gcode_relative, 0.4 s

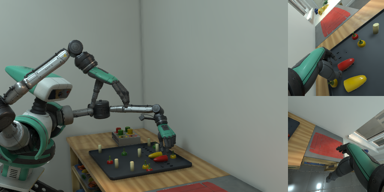R 458 -382 392, 0 0 -100, 100 0 0, 96, tips 15 -12 123, 21 106 124, 4 106 125, -13 107 122, -28 104 102. L 692 133 58, 0 0 -100, -35 94 0, 26, tips 15 -18 124, 15 -76 125, 7 -43 74, -10 -40 66, -22 -40 59. Base. Camera 551 -1578 579, 3 99 -13, 100 -3 -3

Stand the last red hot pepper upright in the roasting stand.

T2 G91 G1 X0.1 Y0.6 Z-27.2 A0.0 B0.0 C0.0 S15.4
T2 M100 (thumb) 0.9 -6.2 0.0
T2 M100 (index) 0.0 9.2 0.0
